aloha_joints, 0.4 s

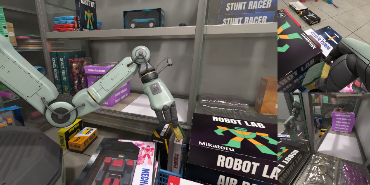R joints 6 31 97 -32 -110 93, 693 -159 348, 41 7 -91, -26 -95 -18, 21, tips 19 28 149, 20 85 151, 8 52 87, -14 49 78. Torso joints 8. Camera 368 -598 613, 38 88 -29, 92 -40 0
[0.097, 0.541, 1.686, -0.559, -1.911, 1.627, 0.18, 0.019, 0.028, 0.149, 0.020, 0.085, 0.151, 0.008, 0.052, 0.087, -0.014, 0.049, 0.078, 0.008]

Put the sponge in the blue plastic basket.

[0.111, 0.550, 1.675, -0.539, -1.927, 1.657, 0.05, 0.019, 0.035, 0.148, 0.021, 0.078, 0.150, 0.008, 0.052, 0.087, -0.014, 0.049, 0.078, 0.008]
